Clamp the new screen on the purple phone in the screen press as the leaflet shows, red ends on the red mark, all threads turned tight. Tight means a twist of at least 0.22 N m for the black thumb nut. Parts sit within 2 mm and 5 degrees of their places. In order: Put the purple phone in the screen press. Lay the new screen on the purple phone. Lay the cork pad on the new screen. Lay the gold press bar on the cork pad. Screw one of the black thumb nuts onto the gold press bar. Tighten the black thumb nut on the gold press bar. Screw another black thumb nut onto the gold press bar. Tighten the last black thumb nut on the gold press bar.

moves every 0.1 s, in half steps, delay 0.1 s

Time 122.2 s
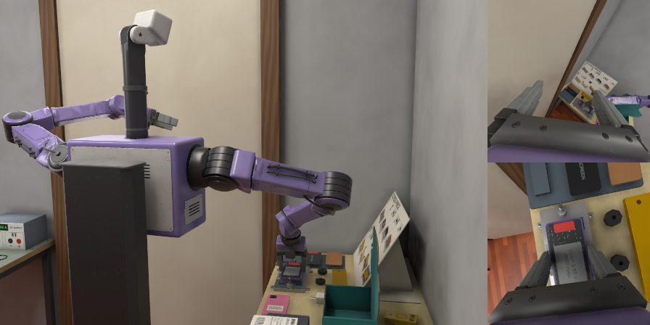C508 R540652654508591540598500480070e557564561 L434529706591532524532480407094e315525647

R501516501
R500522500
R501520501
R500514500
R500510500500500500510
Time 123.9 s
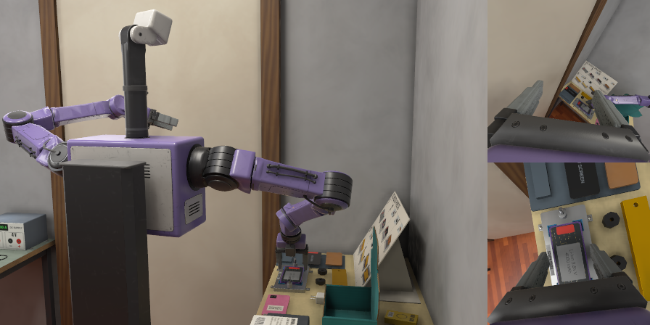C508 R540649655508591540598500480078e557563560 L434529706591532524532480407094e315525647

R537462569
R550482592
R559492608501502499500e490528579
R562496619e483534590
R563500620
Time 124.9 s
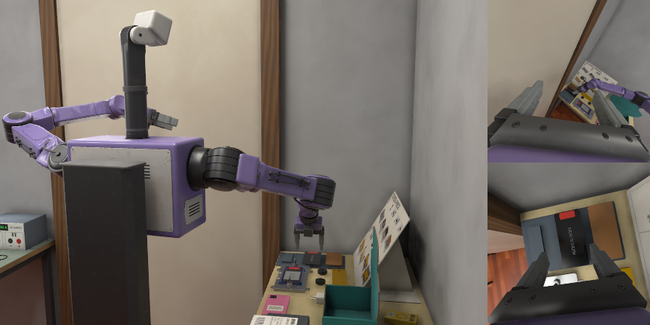C508 R560645692508591541598501479078e551570588 L434529706591532524532480407094e315525647

R515508526
hold
hold
hold
hold
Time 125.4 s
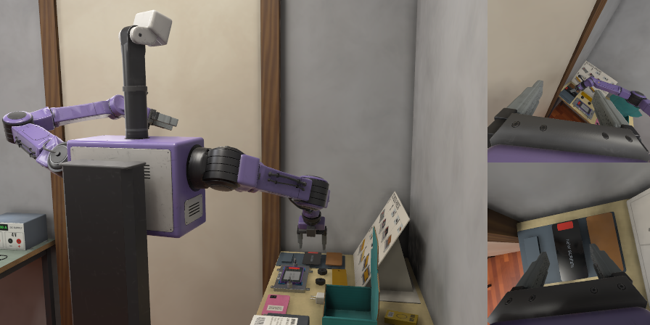C508 R563646697508591541598501479078e547572595 L434529706591532524532480407094e315525647

R501520513
R503536524500498500500
R504552526
R503556521
R501546510
R500532503
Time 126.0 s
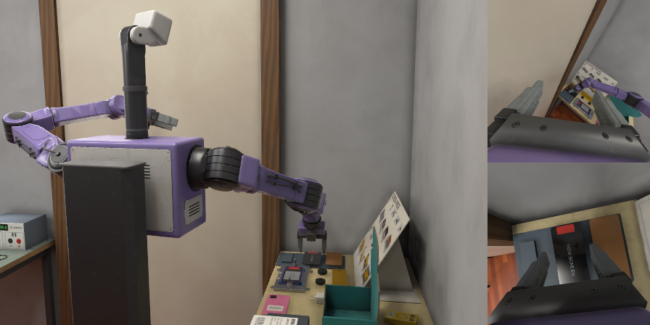C508 R564652700508591541598501480078e543575600 L434529706591532524532480407094e315525647

hold
R501506499
hold
R500500500499500499484
hold
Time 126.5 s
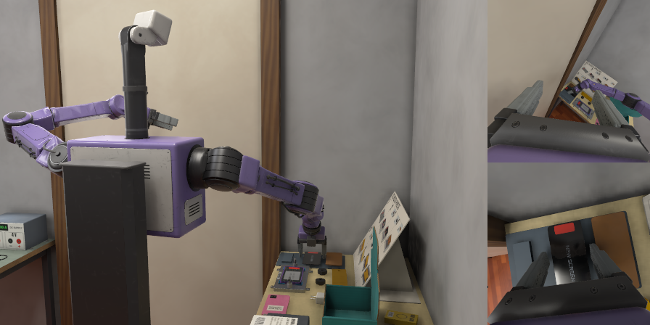C508 R564656701508591541598501479078e541577602 L434529706591532524532480407094e315525647

hold
R500500500
hold
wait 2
R500472500
R497444497
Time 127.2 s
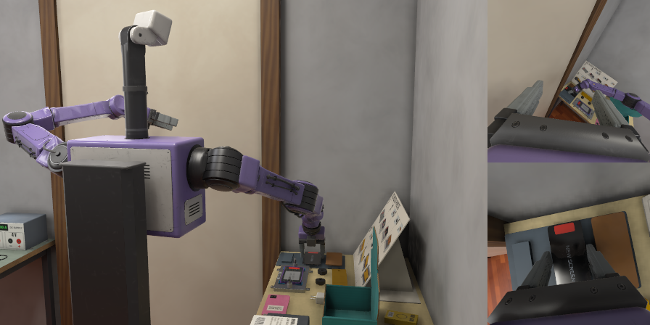C508 R564656701509591541598500480066e541577602 L434529706591532524532480407094e315525647

R494422487
R485420471e544466447
R472438444e549472422
R460458418
R448480396
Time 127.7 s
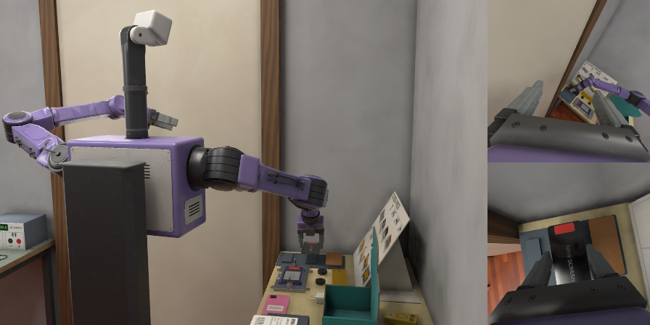C508 R562646699509591541598500479066e547571595 L434529706591532524532480407094e315525647

R441492382
R436498373
R434500371
R434502371
R435504376
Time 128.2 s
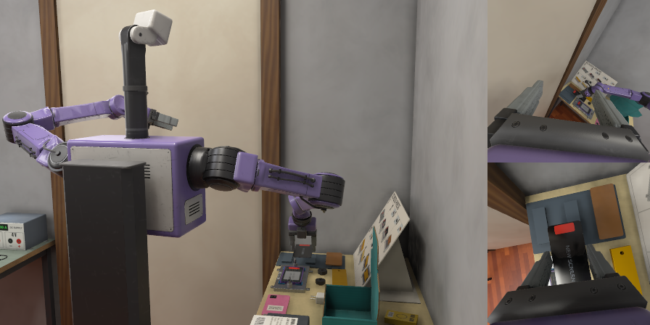C508 R552642678509590542598499479066e556566574 L434529706591532524532480407094e315525647

R444514395
R456526417
R472544447501498501500
R483554469
R494544487
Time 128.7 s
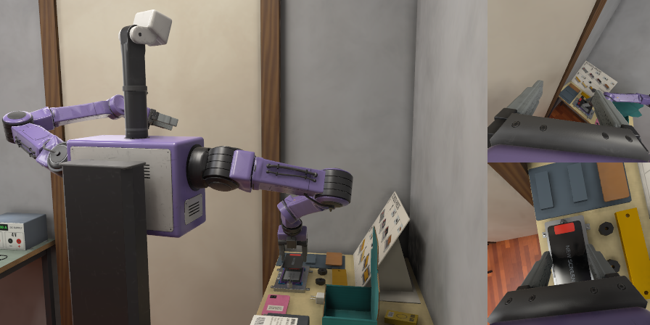C508 R541645657509591541598500479066e557562560 L434529706591532524532480407094e315525647

R498526494500500500500
hold
hold
hold
hold
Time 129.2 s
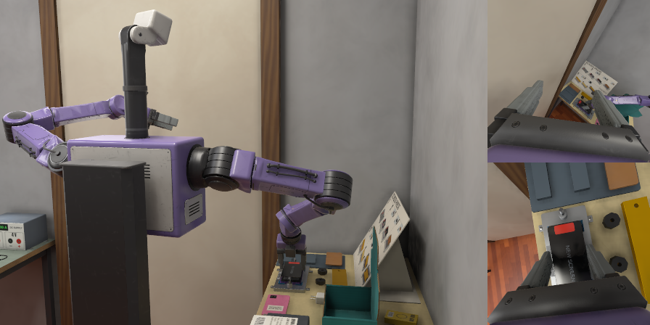C508 R540650655509591542598500480066e557563560 L434529706591532524532480407094e315525647

R500510500e497512500
R500520500
R500524500
R500520500
hold
R500506500
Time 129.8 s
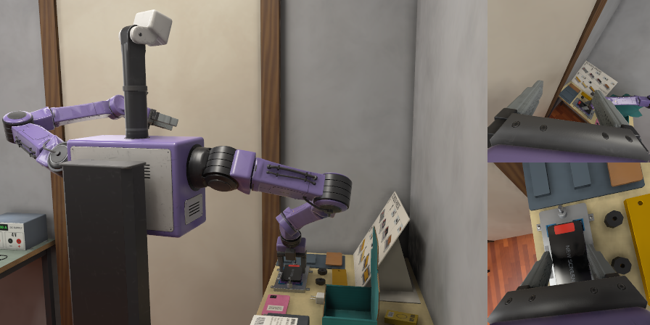C508 R540653655509590542598500480066e556565561 L434529706591532524532480407094e315525647

hold
hold
hold
R500500500500500500510
R500500500500500500504
hold
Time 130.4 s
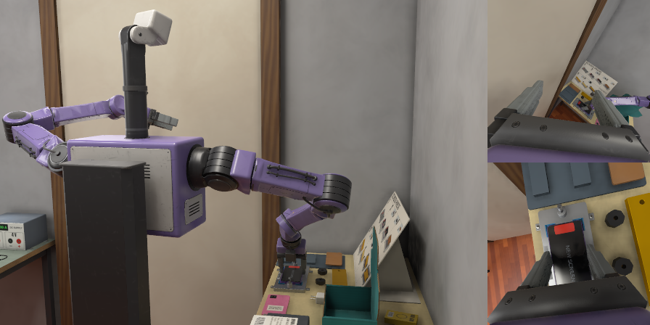C508 R540654655509590542598500480070e556565561 L434529706591532524532480407094e315525647

hold
hold
R497500500
R496500501
hold
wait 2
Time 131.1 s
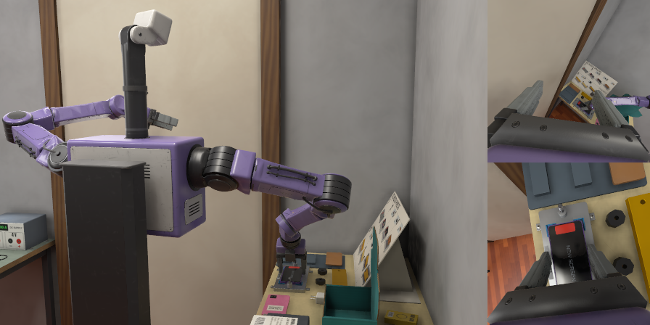C508 R540654655509590542598500480070e556565561 L434529706591532524532480407094e315525647

hold
hold
R499500501
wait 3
R500470500
R501444501
R513428512503500500500
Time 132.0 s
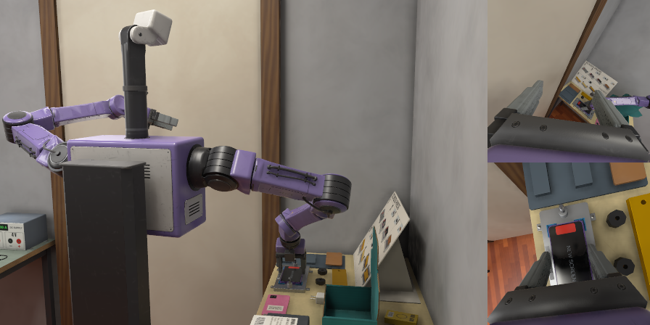C508 R540654655509591542598500480070e556565561 L434529706591532524532480407094e315525647

R529432527504500499505
R558452553509500498500
R583474576511500498500
R602488594514500498500
R611494602516500497500
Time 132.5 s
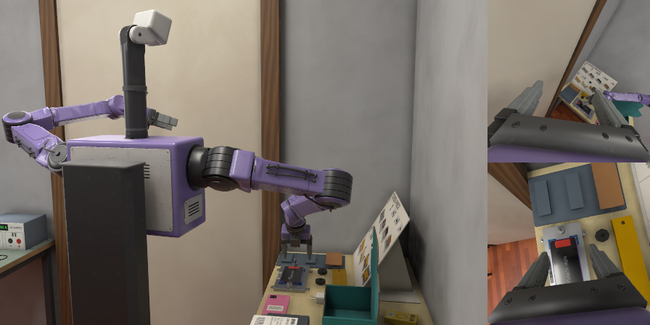C508 R547642662509589545598500480075e557562561 L434529706591532524532480407094e315525647

R614496605519500497500e489532560
R615498606517500495500
R614506605516500497500
R613514600
R599520588
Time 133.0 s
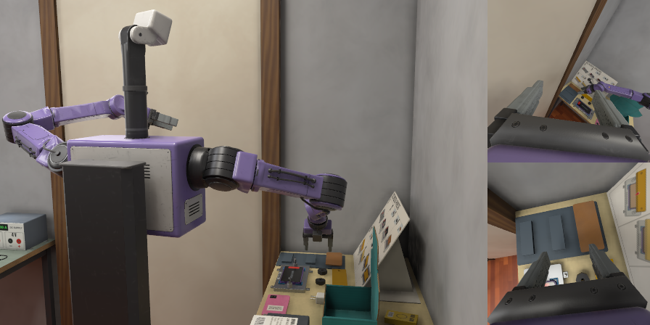C508 R568642682510584554598500480075e555567574 L434529706591532524532480407094e315525647

R583520573
R552516547503502497500
hold
hold
R504500502501500499500
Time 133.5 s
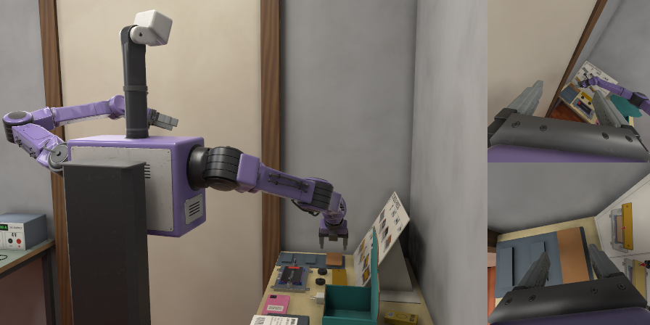C508 R583645695511582556598500480075e549572590 L434529707591532524532480407094e315525647

hold
hold
hold
R502518511
R503536519
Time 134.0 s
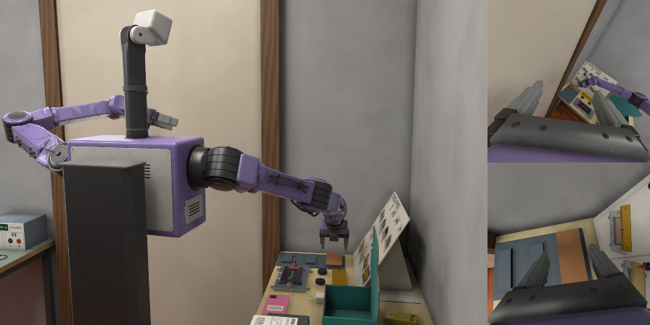C508 R584646695511582556598500480075e549573590 L434529706591532524532480407094e315525647

R504552520
R502556514
R501546507
R500530503
hold
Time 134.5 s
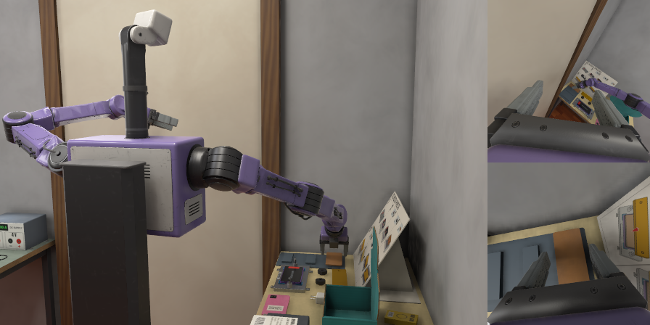C508 R584654698511582556598500480075e543577597 L434529707591532524532480407094e315525647

R500506500
hold
R500502500500500500481
hold
hold
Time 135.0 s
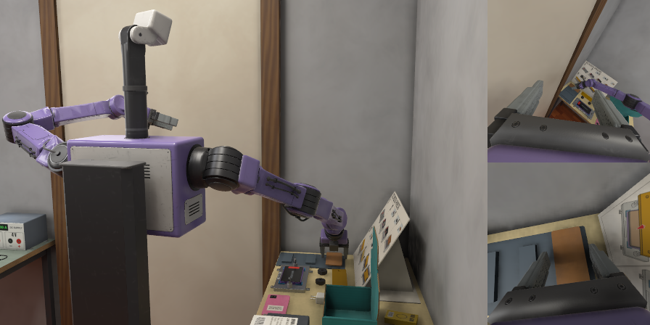C508 R584656698511582556598500480064e542578599 L434529706591532524532480407094e315525647

hold
hold
R500500500500500500496
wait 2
R500472500
R499444499
R491422490
R476420476
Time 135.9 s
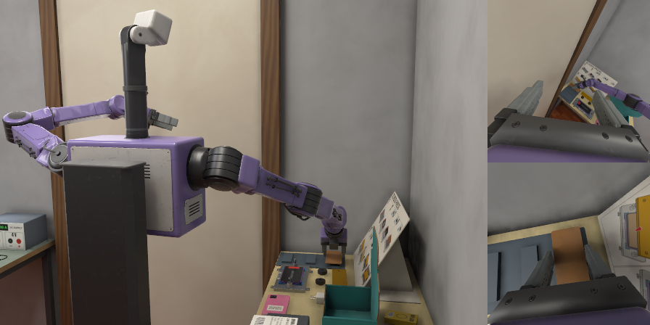C508 R584653698512582556598500480059e543577597 L434529707591532524532480407094e315525647

R455438455
R435458435e548466404
R417480418e541472392
R405492408
R398498400
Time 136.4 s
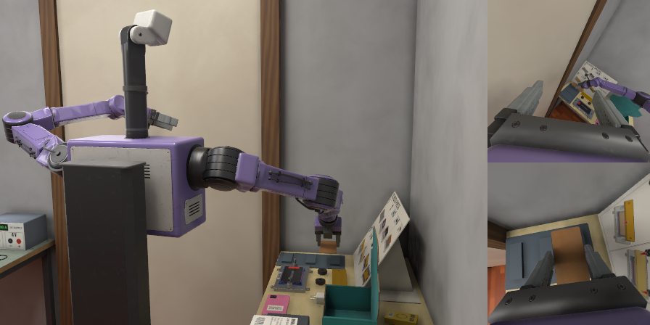C508 R576641690512582557598500480059e553569581 L434529706591532524532480407094e315525647

R396500400
R394500399
R394500401
R397502402
R402504408499500501500
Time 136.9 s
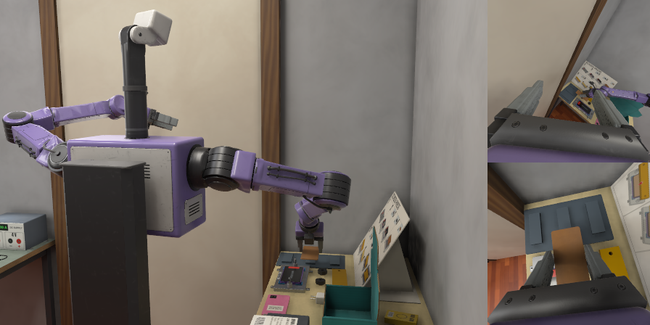C508 R556641671512582557598500480059e557563563 L434529706591532524532480407094e315525647

R418516423
R438532442
R463550464
R481560482
R493548493
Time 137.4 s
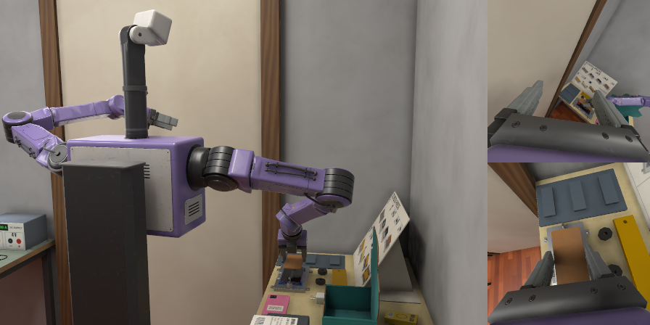C508 R541645657512582556598500480059e557561555 L434529706591532524532480407094e315525647

R497528497
hold
hold
hold
hold
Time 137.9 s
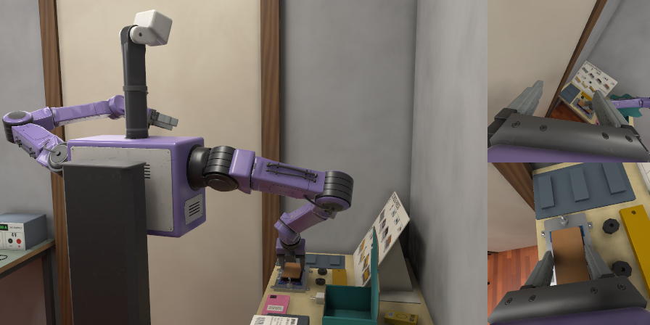C508 R540651656512582556598500480059e557563557 L434529706591532524532480407094e315525647

R501508501
R501516501
R500518500
R499514501500502500510
R500506500500502500508
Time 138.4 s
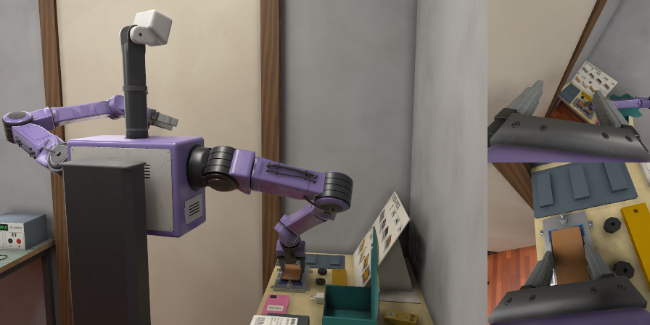C508 R540653656512582556598500480059e557564557 L434529706591532524532480407094e315525647

R500502500
R500500500500500500500
hold
hold
R500470500500500500495
R503438497
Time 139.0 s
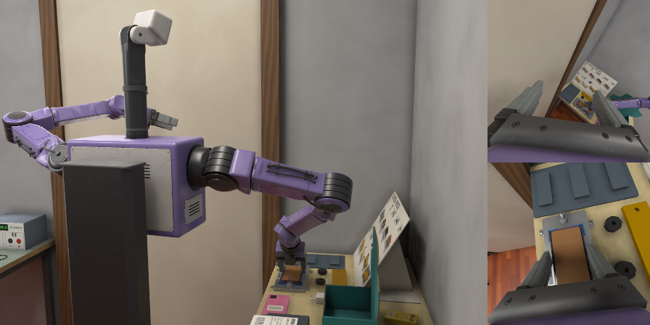C508 R540653656512582556598500479062e557564558 L434529706591532524532480407094e315525647

R513410494
R528404486497500500500
R554422476493498501500
R580448467491498502500
R603484460489498502500
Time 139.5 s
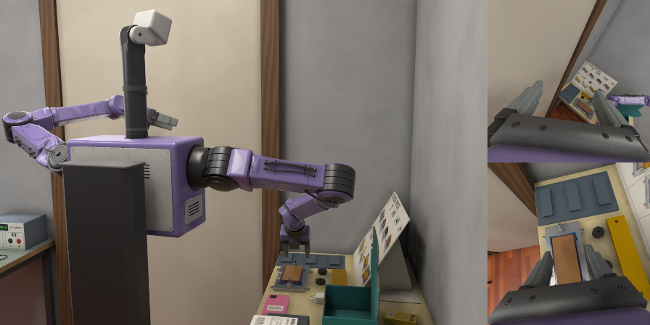C508 R545638654512583554598500479062e557557552 L434529706591532524532480407094e315525647

R619512453487498503500
R625536451487498503500
R625546451487498503500
R609546457489498502500
R590540463490498501500
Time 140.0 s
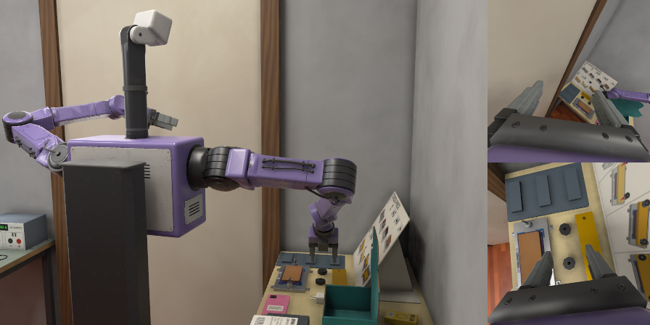C508 R568642645509588547598500481062e556553546 L434529706591532524532480407094e315525647

R557528477
R532514488
R512506495497500500500
hold
hold
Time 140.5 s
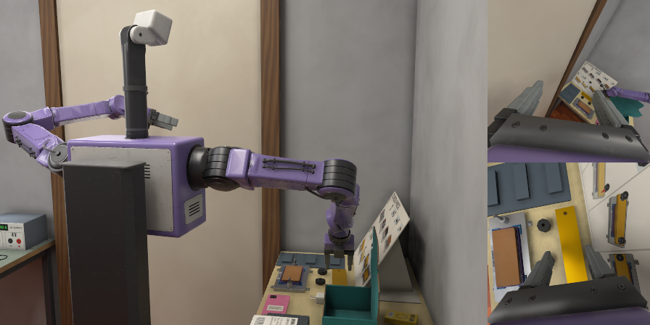C508 R577646641508589544598500482062e556554547 L434529706591532524532480407094e315525647

hold
R505524512
R510546520500498500500
R510566523
R509568519
R505554512
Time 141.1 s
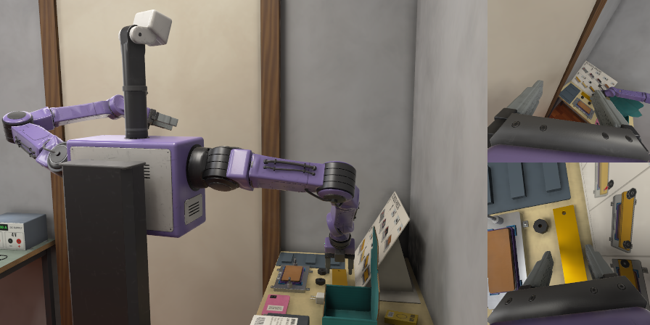C508 R578650643508590544598500482062e557556551 L434529706591532524532480407094e315525647

R503536503
hold
hold
R500502500
R501500501500500500479
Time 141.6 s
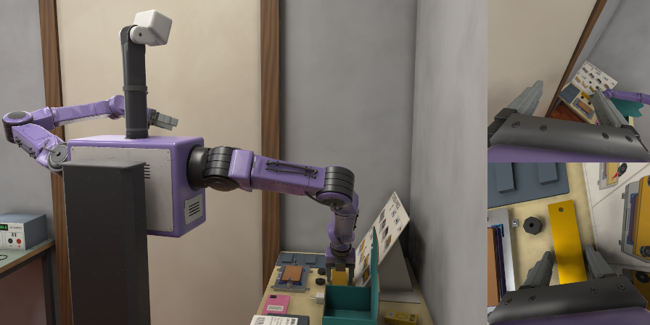C508 R579659645508590544598500482062e557560555 L434529706591532524532480407094e315525647

hold
R500500500
hold
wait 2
R500468500
R496438501
